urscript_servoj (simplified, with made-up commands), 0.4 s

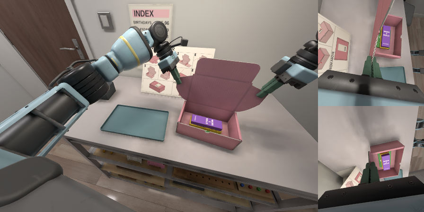R joints 139 31 -98 57 -63 90 -61, 652 -232 192, 2 30 -95, -100 4 -1, 2. L joints 122 16 -65 48 103 -92 -60, 668 84 180, -3 -55 -83, -100 8 -2, 2. Torso joints 340. Base. Camera 215 27 426, 70 24 -67, 33 -95 0
right: servoj([2.4281, 0.5444, -1.7155, 0.9952, -1.0938, 1.5727, -1.0678])
right: rq_move(251)
left: servoj([2.1284, 0.2759, -1.1382, 0.8332, 1.7900, -1.6042, -1.0536])
left: rq_move(250)
set_torso([0.340])
set_base([0.000, 0.000, 0.0000])

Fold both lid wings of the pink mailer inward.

right: servoj([2.4662, 0.6253, -1.7455, 1.1806, -1.1248, 1.4703, -0.7479])
right: rq_move(249)
left: servoj([2.1021, 0.4243, -1.1850, 1.1741, 1.7430, -1.4257, -0.6630])
left: rq_move(248)
